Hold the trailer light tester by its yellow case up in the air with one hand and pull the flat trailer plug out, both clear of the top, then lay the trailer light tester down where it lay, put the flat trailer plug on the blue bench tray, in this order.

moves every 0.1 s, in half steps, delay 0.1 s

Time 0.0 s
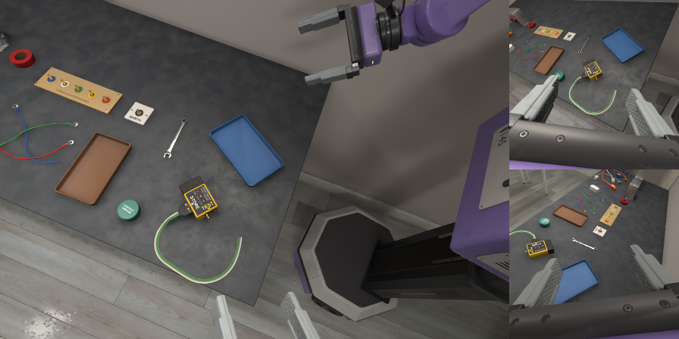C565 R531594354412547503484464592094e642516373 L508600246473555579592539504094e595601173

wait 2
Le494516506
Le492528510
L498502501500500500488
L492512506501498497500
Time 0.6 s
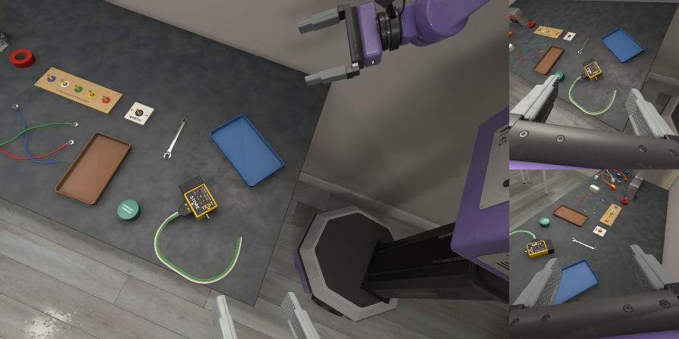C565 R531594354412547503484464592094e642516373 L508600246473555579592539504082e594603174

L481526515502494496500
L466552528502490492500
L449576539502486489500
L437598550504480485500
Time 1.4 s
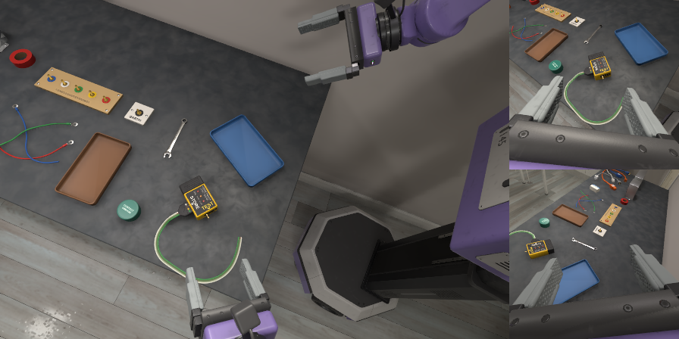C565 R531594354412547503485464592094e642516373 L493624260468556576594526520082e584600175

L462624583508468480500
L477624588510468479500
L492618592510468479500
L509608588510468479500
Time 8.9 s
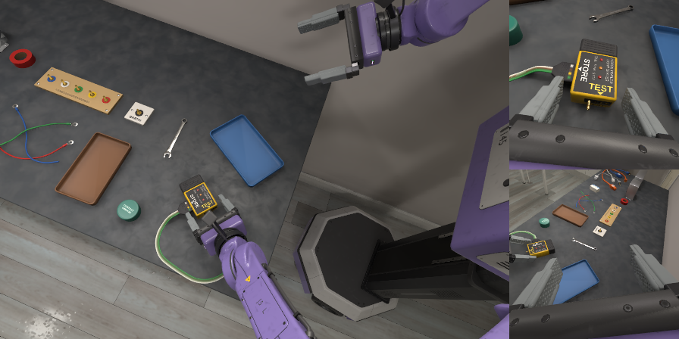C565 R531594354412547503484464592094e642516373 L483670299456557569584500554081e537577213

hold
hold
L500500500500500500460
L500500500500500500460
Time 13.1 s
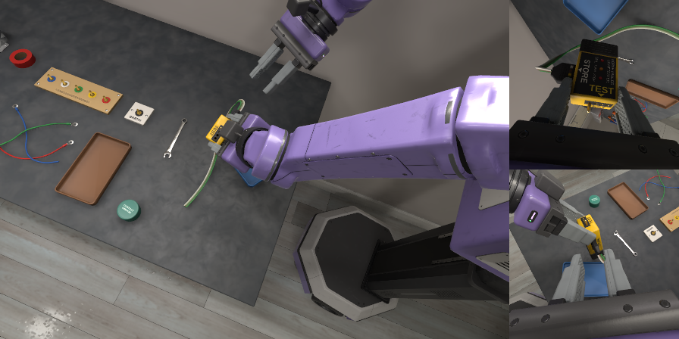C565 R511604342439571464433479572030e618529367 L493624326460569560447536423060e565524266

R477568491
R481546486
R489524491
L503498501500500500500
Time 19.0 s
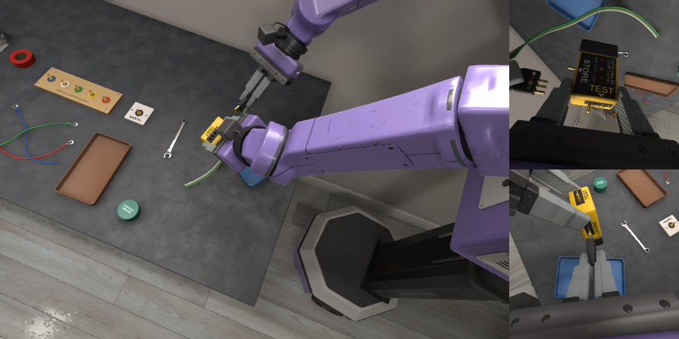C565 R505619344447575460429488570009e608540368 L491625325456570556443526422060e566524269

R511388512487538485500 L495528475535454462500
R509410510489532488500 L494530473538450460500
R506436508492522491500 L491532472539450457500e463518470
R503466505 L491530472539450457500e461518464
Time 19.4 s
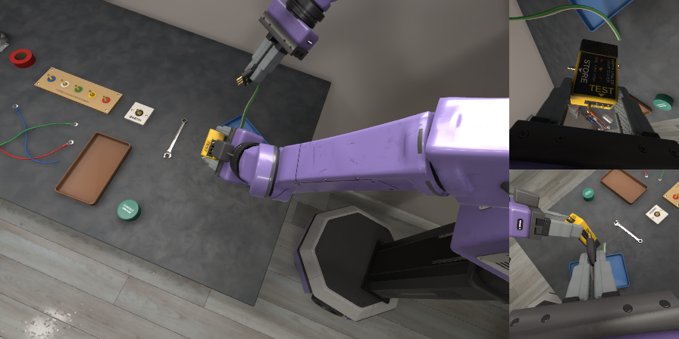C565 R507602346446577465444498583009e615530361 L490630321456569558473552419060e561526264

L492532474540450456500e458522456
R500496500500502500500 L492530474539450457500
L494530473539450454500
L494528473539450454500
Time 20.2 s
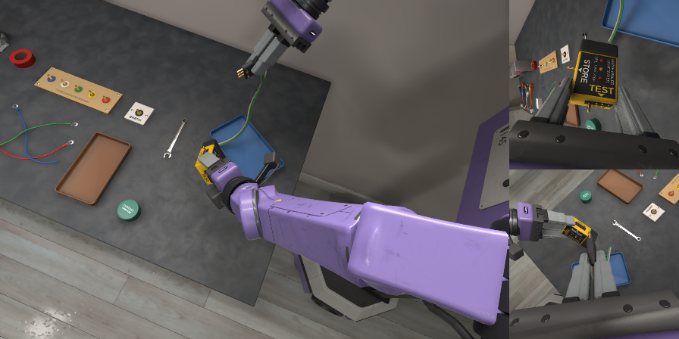C565 R507599347445577466447500585009e616528359 L487640312456565562545576453060e547535247

L492530474541454453500e472548430
L494530473541454453500e474554426
L494530473540454451500
L494528473540456451500
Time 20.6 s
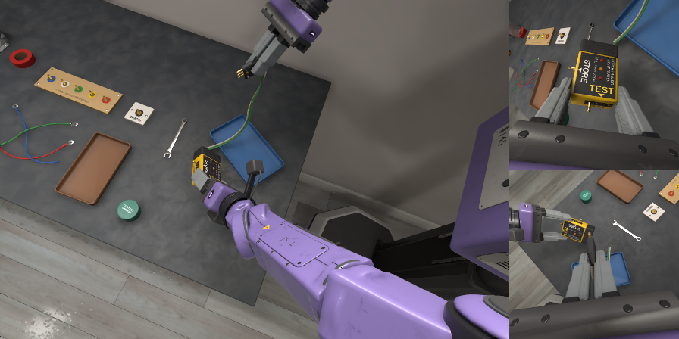C565 R507599347445577466447500585009e616528359 L486646307456562565577564492060e542543235

L492528474539456450500
L492528474539456450500
L492530474539456450500
L492532474540456451500
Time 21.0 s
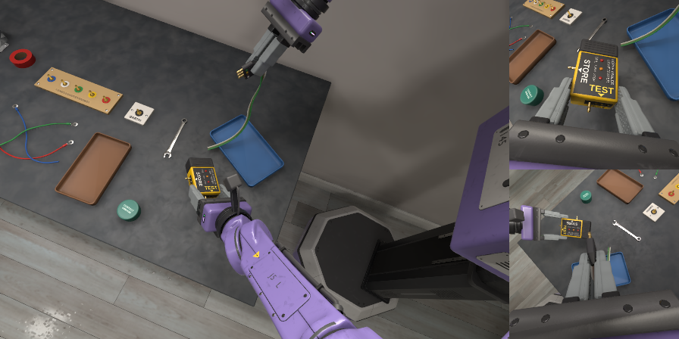C565 R507599347445577466447500585009e616528359 L484651303457560567590537525060e539554221

L493540476538460453500
L495558479530468463500
L496576483521478474500e498586475
L498574489511488488500e493564497
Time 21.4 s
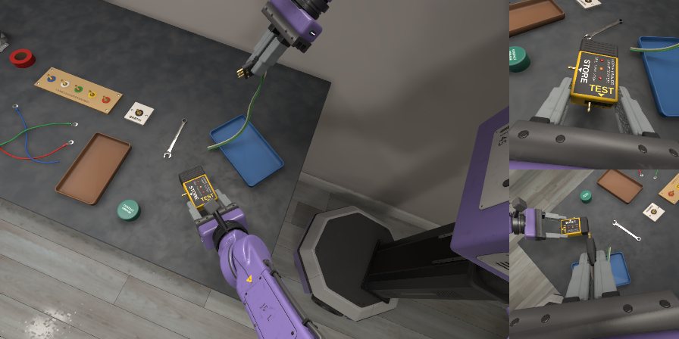C565 R507599347445577466447500585009e616528359 L483659299457557570587506550060e540569210

L501560497e491546508
L503538501e494526509
L503522501500500500500e496518505
hold
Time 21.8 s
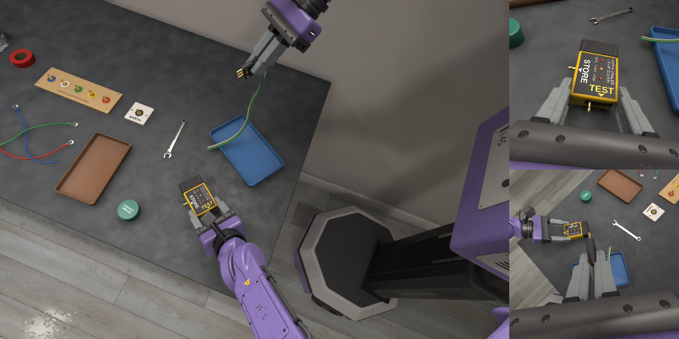C565 R507599347445577466447500585009e616528359 L483669298456557570585501553060e538578210

hold
hold
L501500502
hold
hold
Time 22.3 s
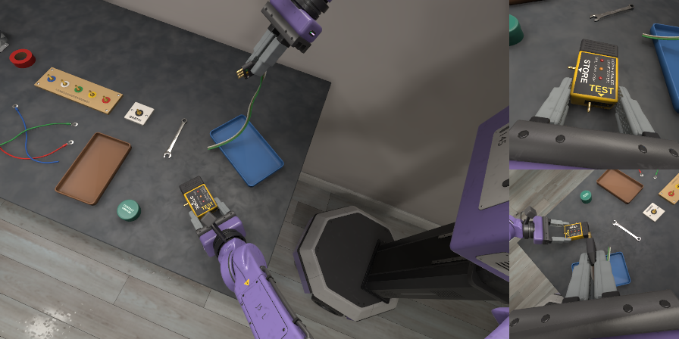C565 R507599347445577466447500585009e616528359 L483670298456557570585500553060e538579210

L502498499500500500522
hold
hold
hold
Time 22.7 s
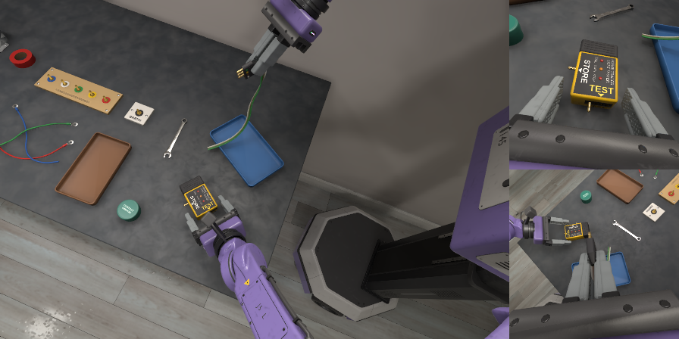C565 R507599347445577466447500585009e616528359 L483670298456557570585500553082e538579210

R500506500 L502498496
R500518500 L508490487
R500544500 L519474470
R499574498 L530452451
R501602497 L535432445
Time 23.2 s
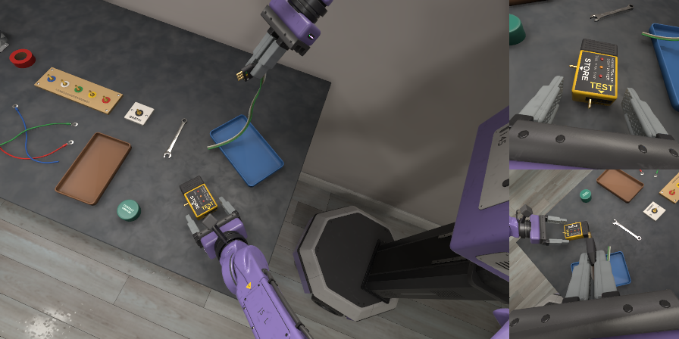C565 R507602347445577466447500585009e615529360 L484669296456557569585500553082e540578208

R501616497 L536420449
R501624497498500501500 L530420463
R499632498 L523434473
R499636498 L513454484
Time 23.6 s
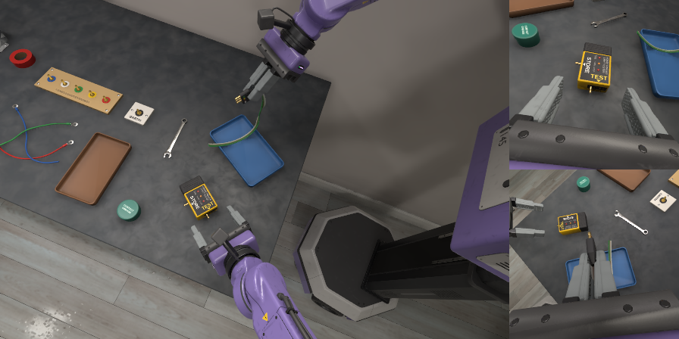C565 R507620346446577466447500585009e610536364 L489657287456557570585501553082e549571196

R499638498 L506476491
R498638497
R498638497
R499632498
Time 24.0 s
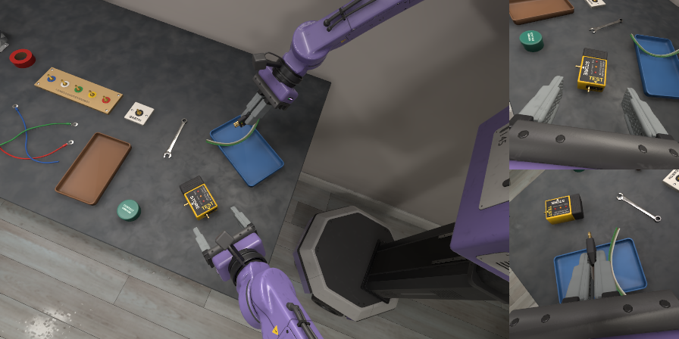C565 R507643346446576465447501585009e603549369 L491651285456557570585500553082e552567193

R500618500
R500600500
R500574500
R500550500
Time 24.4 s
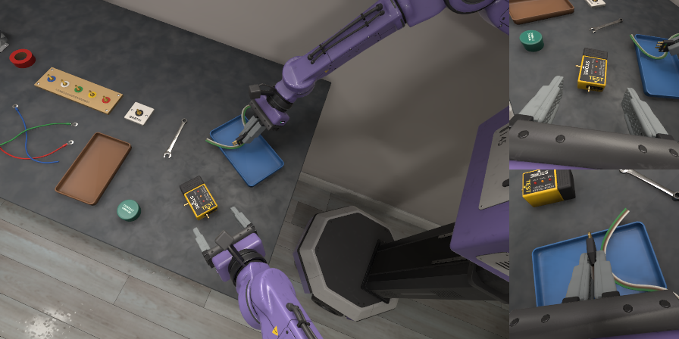C565 R506664345446576465447501585009e598565373 L491651285456557570585500553082e552567193

R500530500
R503518501
hold
hold
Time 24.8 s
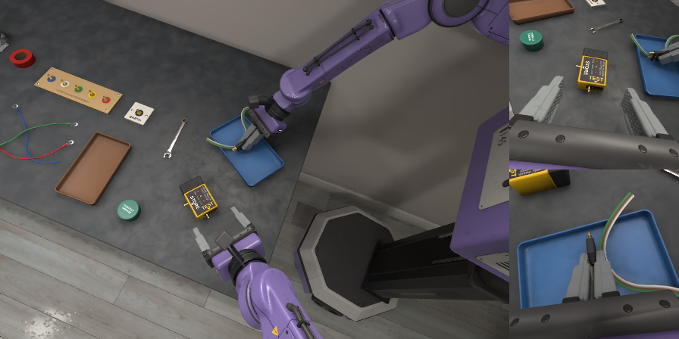C565 R506671345445576466447500585009e597572373 L491651285456557570585500553082e552567193

R500500500
hold
hold
R500500500500500500535
hold
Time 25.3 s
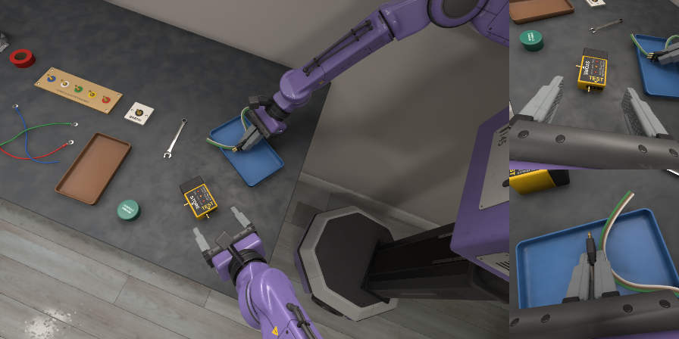C565 R506671345445576466447500585012e597572373 L491651285456557570585500553082e552567193

hold
hold
R500496500
R500488500
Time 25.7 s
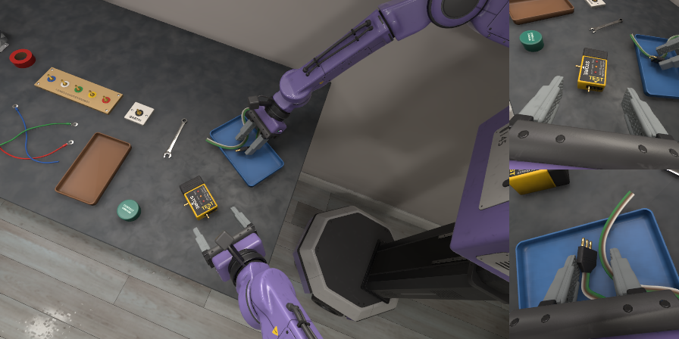C565 R506671345445576466447500585044e597572373 L491651285456557570585500553082e552567193

R500472500
R503448501
R505424504
R512402507
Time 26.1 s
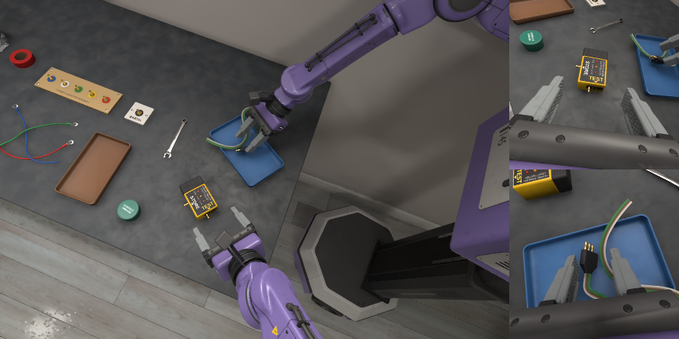C565 R507666345445576466447500585044e598568373 L491651285456557570585500553082e552567193

R514392510
R516396509
R514412507
R511436505
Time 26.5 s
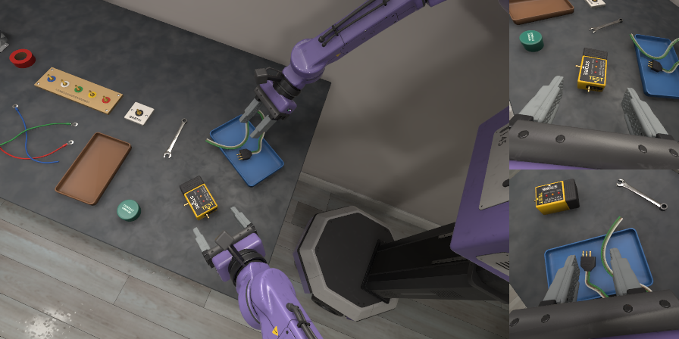C565 R509649347445576466447500585044e602554373 L491651285456557570585500553082e552567192

R506460506
R502480503
R501492502
hold
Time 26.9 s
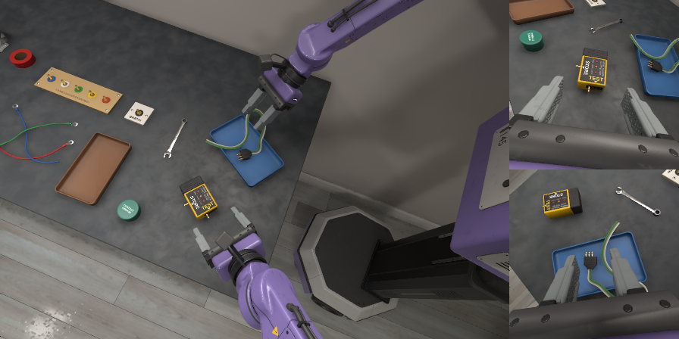C565 R510642347445576466447500585044e605547371 L491651285456557570585500553082e552567192

hold
hold
hold
hold
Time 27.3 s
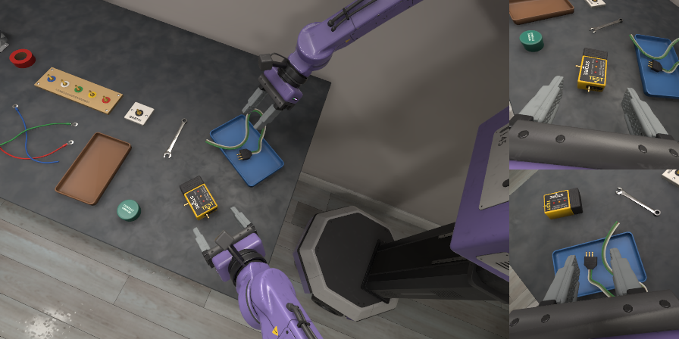C565 R510642347445576466447500585044e605547371 L491651285456557570585500553082e552567193

hold
hold
hold
hold
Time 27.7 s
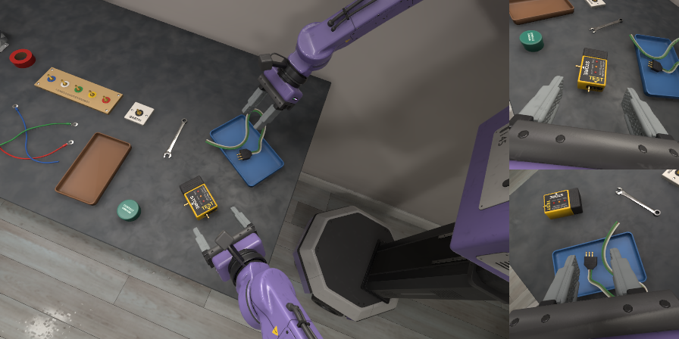C565 R510642347445576466447500585044e605547371 L491651285456557570585500553082e552567193

done
